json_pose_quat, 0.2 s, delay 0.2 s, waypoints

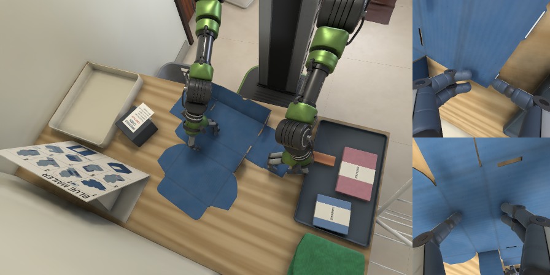R 597 -80 20, 3 17 -99, -95 31 2, 70, tips 0 -44 144, 12 43 145, -12 43 145. L 601 215 10, 21 -30 -93, -11 94 -33, 32, tips 0 26 130, 12 -23 130, -12 -23 130. Base. Camera 856 230 884, -28 -33 -90, -43 88 -19
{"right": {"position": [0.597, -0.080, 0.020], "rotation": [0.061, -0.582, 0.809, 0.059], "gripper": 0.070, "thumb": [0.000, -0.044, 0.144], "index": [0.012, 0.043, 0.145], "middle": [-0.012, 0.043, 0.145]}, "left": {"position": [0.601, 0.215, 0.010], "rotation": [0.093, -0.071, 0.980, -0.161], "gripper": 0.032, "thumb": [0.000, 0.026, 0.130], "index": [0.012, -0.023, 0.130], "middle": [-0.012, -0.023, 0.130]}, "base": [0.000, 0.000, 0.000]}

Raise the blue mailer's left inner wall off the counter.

{"right": {"position": [0.594, -0.080, 0.008], "rotation": [0.059, -0.589, 0.803, 0.064], "gripper": 0.056, "thumb": [0.000, -0.041, 0.144], "index": [0.012, 0.032, 0.146]}, "left": {"position": [0.602, 0.217, 0.014], "rotation": [0.092, -0.073, 0.979, -0.164], "gripper": 0.027, "thumb": [0.000, 0.021, 0.129], "index": [0.012, -0.023, 0.131], "middle": [-0.012, -0.023, 0.131]}, "base": [0.000, 0.000, -0.001]}
